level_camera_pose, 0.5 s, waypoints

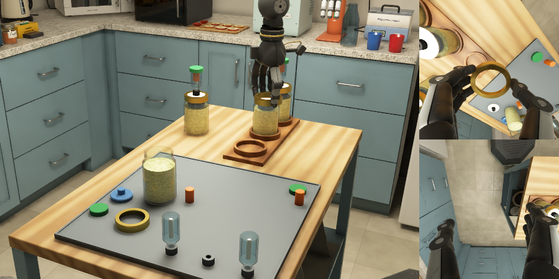R 430 283 1768, 0 100 0, -33 0 -94, 126, tips 0 -75 145, 23 74 147, 0 74 147, -23 74 147. L 159 420 1249, 0 100 0, 22 0 -98, 68, tips 0 46 145, 23 -32 147, 0 -39 146, -23 -33 147. Base. Camera 615, 0 40 92, 100 -1 0
R608571692500600500467500406126t500500500i500500500m500500500r500500500 L540605562500600500522500402068t500500500i500500500m500500500r500500500 B500500500

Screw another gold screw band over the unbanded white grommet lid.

L543606595500600500561500421053t500474496i500515497m500514498r500515497
